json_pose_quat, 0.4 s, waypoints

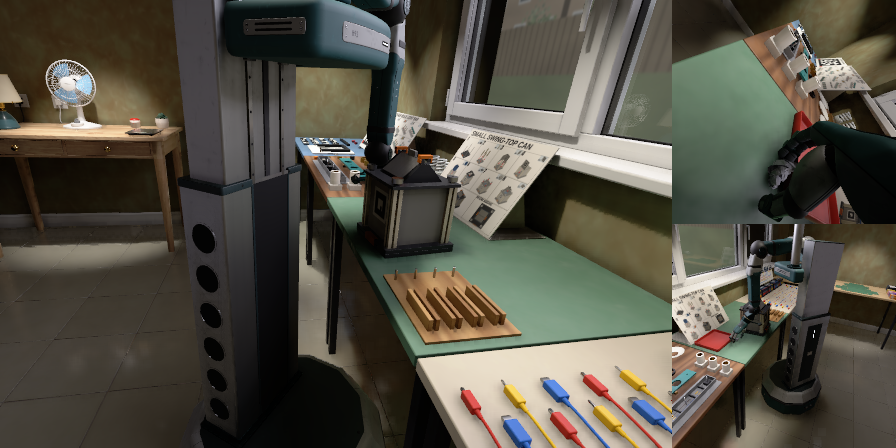R 72 486 723, 29 11 -95, -36 93 0, 56, tips 15 12 124, 23 82 125, 6 82 125. Base. Camera 417 -589 1095, -41 84 -36, 89 46 5
{"arm": {"position": [0.072, 0.486, 0.723], "rotation": [0.154, -0.182, 0.971, 0.027], "gripper": 0.056, "thumb": [0.015, 0.012, 0.124], "index": [0.023, 0.082, 0.125], "middle": [0.006, 0.082, 0.125]}, "base": [0.000, 0.000, 0.000]}

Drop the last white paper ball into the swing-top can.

{"arm": {"position": [0.072, 0.486, 0.722], "rotation": [0.154, -0.182, 0.971, 0.026], "gripper": 0.025, "thumb": [0.015, 0.028, 0.125], "index": [0.023, 0.067, 0.125], "middle": [0.006, 0.066, 0.125]}}
